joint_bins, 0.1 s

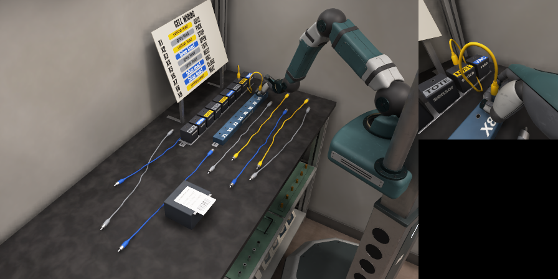R joints 10 61 100 -35 60, 710 -79 26, 55 43 -71, 59 -81 -2, 0, tips 21 45 104, 19 55 106, 6 45 62. Torso joints 731. Base. Camera -351 1096 1027, 59 -50 -63, -64 -77 0

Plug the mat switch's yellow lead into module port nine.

128 128 129 127 128 0 128 128 128 128 128 128 128 128 128 128 128 128 128
